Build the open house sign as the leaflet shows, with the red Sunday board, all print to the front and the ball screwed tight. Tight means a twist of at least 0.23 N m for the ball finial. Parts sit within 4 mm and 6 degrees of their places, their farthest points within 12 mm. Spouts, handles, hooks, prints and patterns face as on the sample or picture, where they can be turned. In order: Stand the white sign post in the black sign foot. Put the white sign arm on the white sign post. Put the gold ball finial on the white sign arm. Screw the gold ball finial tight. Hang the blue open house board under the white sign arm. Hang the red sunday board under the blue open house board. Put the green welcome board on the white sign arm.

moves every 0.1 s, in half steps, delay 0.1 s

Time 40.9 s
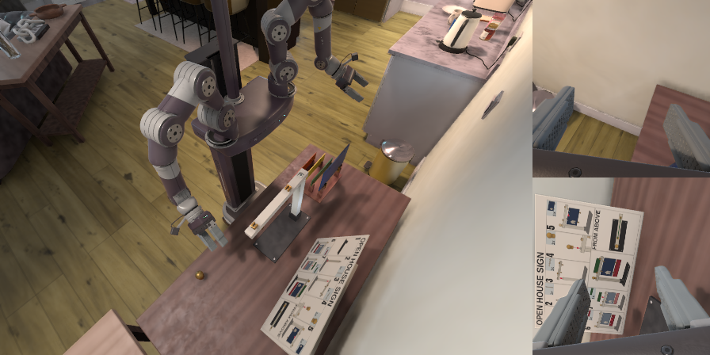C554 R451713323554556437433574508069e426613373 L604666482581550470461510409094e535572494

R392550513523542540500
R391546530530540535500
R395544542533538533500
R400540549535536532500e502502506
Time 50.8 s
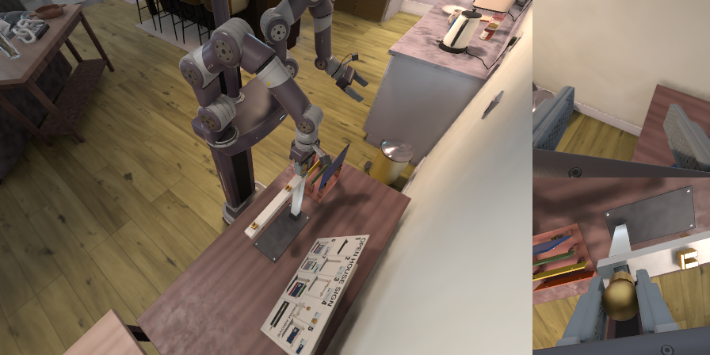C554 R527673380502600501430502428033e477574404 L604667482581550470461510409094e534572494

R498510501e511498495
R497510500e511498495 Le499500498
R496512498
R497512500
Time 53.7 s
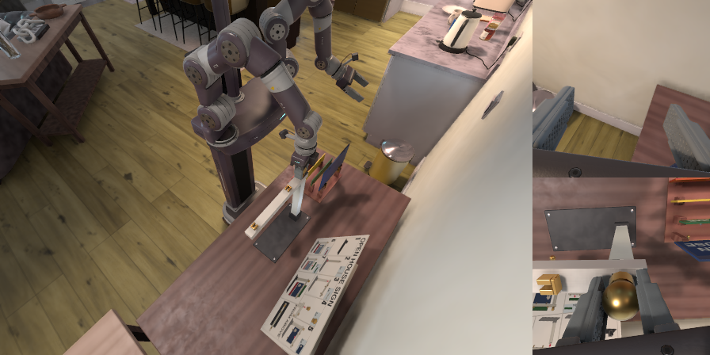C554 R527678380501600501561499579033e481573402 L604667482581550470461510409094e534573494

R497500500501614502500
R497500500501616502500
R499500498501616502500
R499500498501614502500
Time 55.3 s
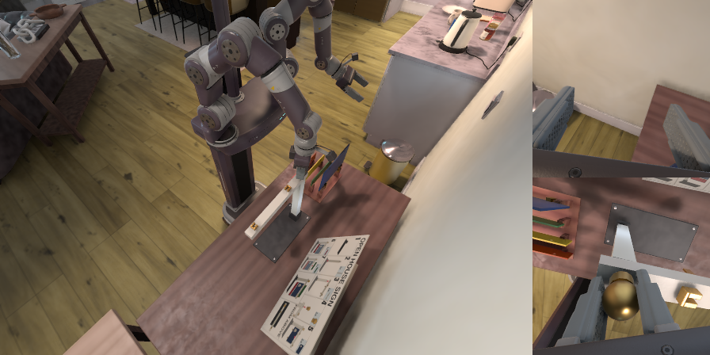C554 R527678380501600502474502403033e481573402 L604667482581550470461510409094e534573494

hold
R500500500
R498500501500492500500
R498498501499450498500
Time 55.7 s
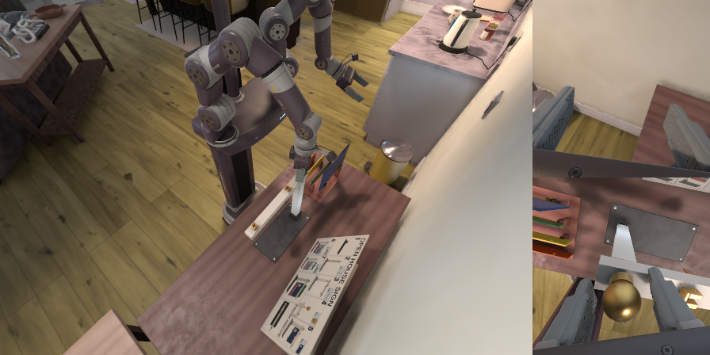C554 R527678380501600502475502403056e481573402 L604667482581550470461510409094e534573494

R497498500499406498500
R497500500499388498500
R500500500499386498500
R500498500499384498500
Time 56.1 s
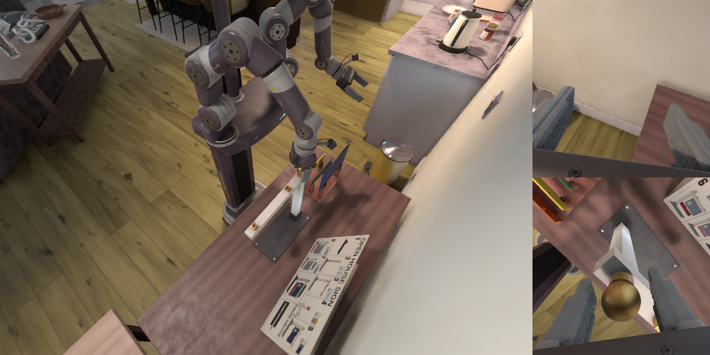C554 R527678380501600502544501410056e482573402 L604667482581550470461510409094e534573494

R497498500500384497500
R497498500500384497500
R497498500499386498500
R498500501499386498500
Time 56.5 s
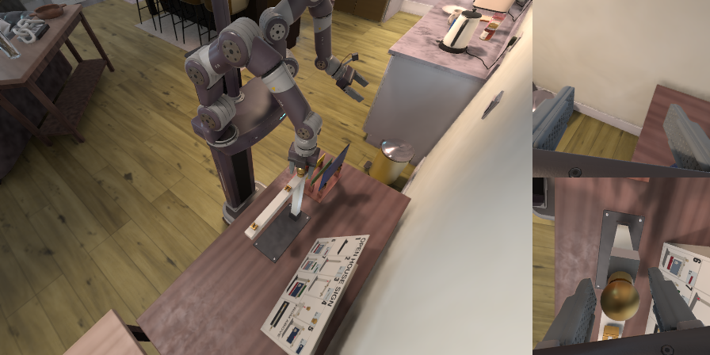C554 R527678380501600502597500477056e482573402 L604667482581550470461510409094e534573494

R498500501500384497500
R497498500500384497500
R499498498499384498500
R499500498499386498500e497506502
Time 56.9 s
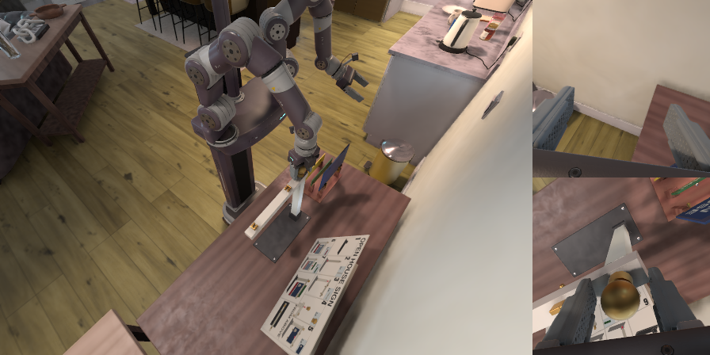C554 R527678380501600502579498562056e482573402 L604667482581550470461510409094e534573494

R498500501499386498500 Le500498500
R498498501499384498500
R497498500499384498500
R497500500500384497500
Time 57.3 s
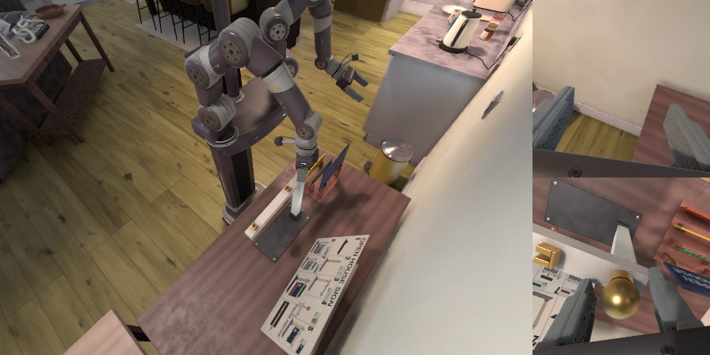C554 R527678380500600501501499600056e482573402 L604667482581550470461510409094e534572494

R497498500500384497500
R497498500498384497500
R498500501498386497500
R498500501499386498500
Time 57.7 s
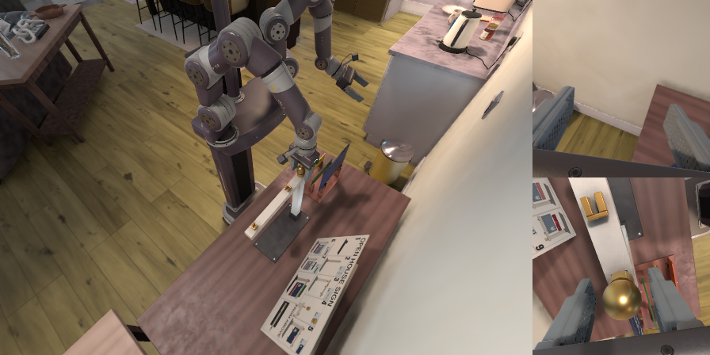C554 R527678380501600501423500564056e481573402 L604667482581550470461510409094e534573494

R499498498499384498500
R499498498499384498500
R498498501499384498500e497504502
R498498501500384497500
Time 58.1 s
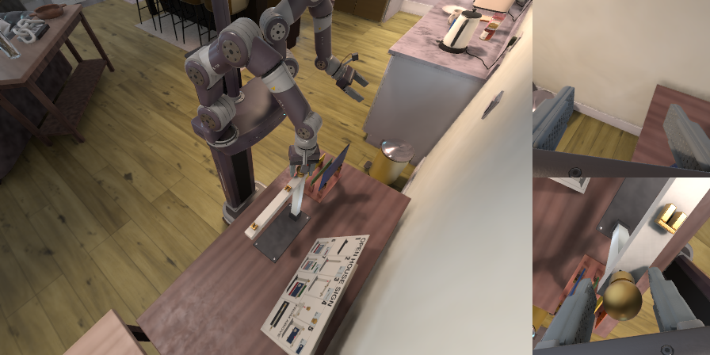C554 R527678380500600501402501480056e481573402 L604667482581550470461510409094e534573494

R497498500500394497500
R497500500499434498500
hold
hold
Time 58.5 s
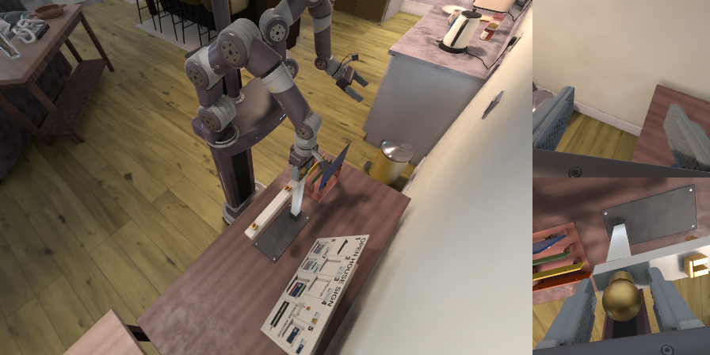C554 R526678380501600501432501426056e481573402 L604667482581550470461510409094e533573494

hold
R499498498500500500460
R499498498500500500460
R498498501502500499460
R498498501500500500490
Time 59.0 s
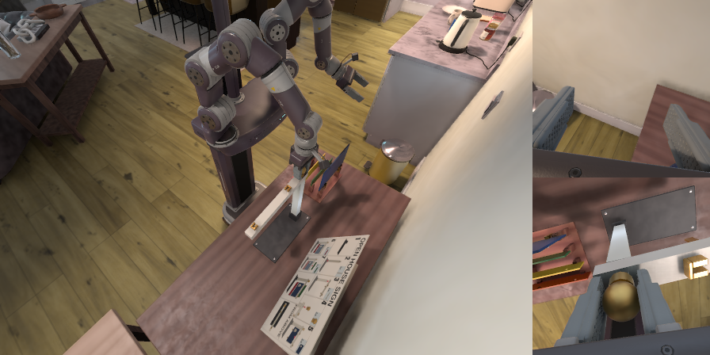C554 R527678380501600501432501426033e481573402 L604667482581550470461510409094e534573494

R498498501500528500490
R498500501500574500490
R498500501501606502500
R497500500501614502500
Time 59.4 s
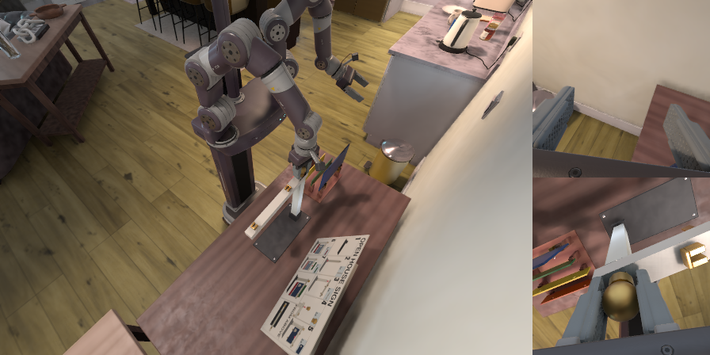C554 R527678380501600501415501447033e481573402 L604667482581550470461510409094e534573494

R499500498501614502500
R500500500501614502500
R498500501500616503500
R498500501500616503500
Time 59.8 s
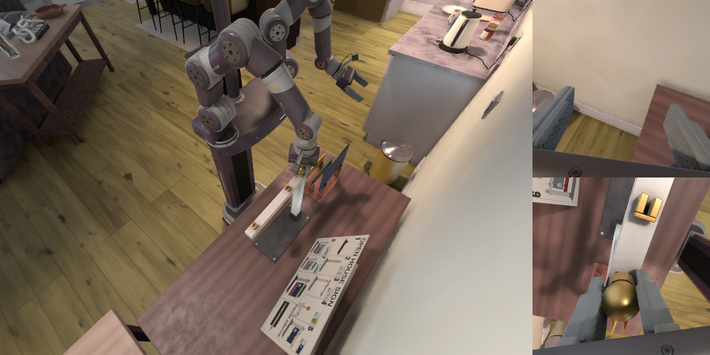C554 R527678380501600502405500532033e481573402 L604667482581550470461510409094e534573494

R497500500500616503500
R497500500500616503500
R497500500500614503500
R499500498501616504500
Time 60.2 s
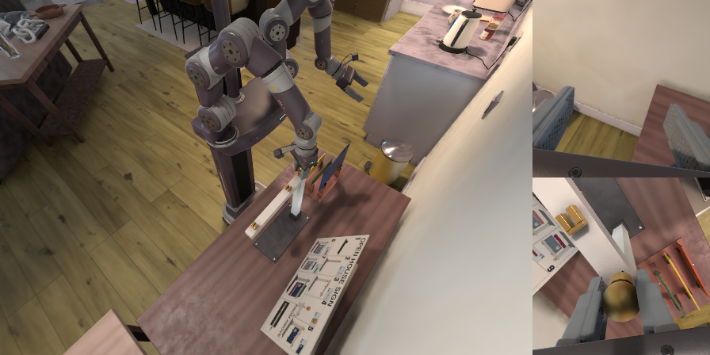C554 R527678380501600502465499594033e481573402 L604667482581550470461510409094e534573494

R499500498501616504500
R497500500500616503500
R497500500500614503500
R497500500500614503500
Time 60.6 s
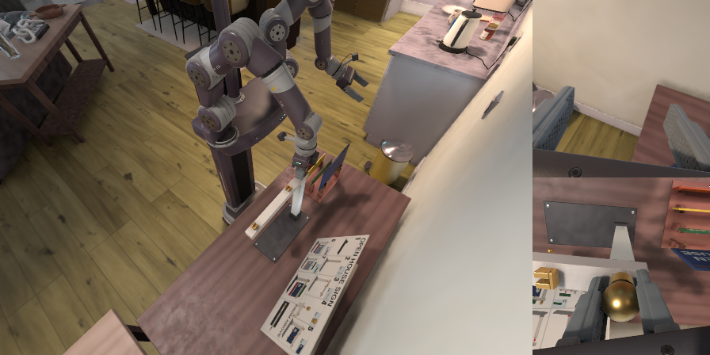C554 R527678380501600502551498586033e482573402 L604667482581550470461510409094e534573494

R497500500501616504500e498504501
R497500500501616504500 Le504498502
R496500498501616504500e500502500
R497500500501614504500 Le507498503
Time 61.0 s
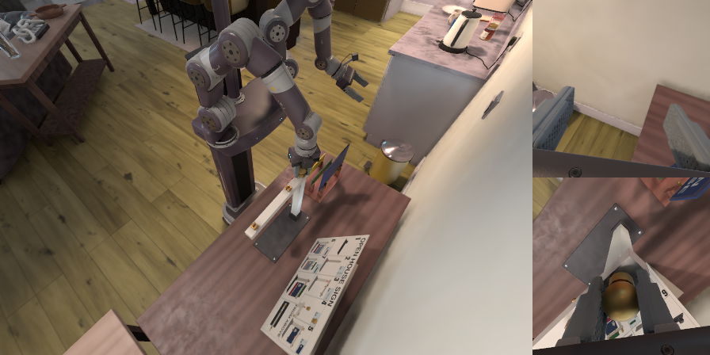C554 R527678380501600502599498514033e481573402 L604667482581550470461510409094e534573494

R496500501501616504500
R496500501502616503500
R496500501502616503500
R497500500502614503500
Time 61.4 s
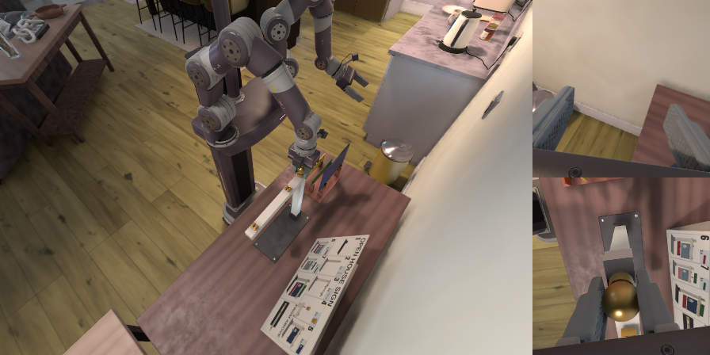C554 R527678380502600502573500432033e481573402 L604667482581550470461510409094e534572494

R497500500502614503500
R497500500502616503500e500504500
R497500502502590503500
R497500502501542502500
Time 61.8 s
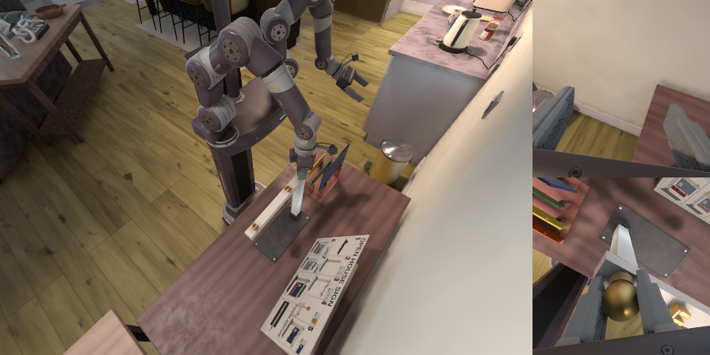C554 R527678380502600501494501400033e481573402 L604667482581550470461510409094e534573494

hold
hold
R498500501501500502523
hold
